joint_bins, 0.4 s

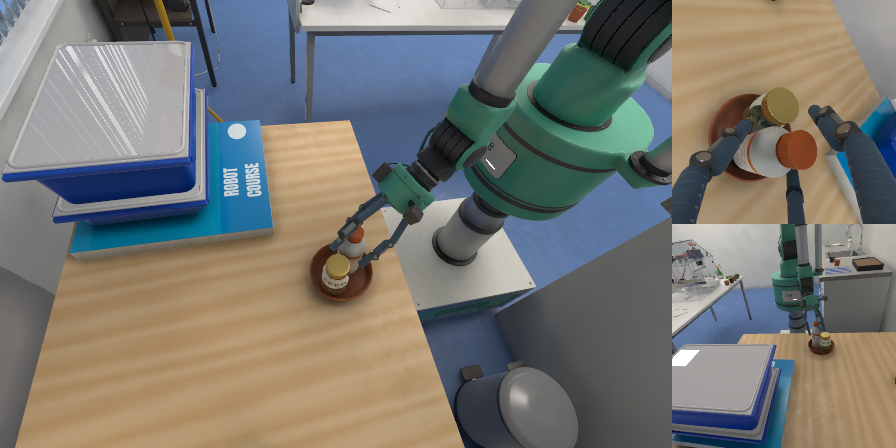R joints -20 6 56 111 0 -39 90, 600 204 113, 67 24 -70, 66 24 71, 84. Torso joints 163. Camera 746 496 690, -19 -51 -84, -97 21 10

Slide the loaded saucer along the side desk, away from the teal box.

128 114 126 142 128 130 128 166 128
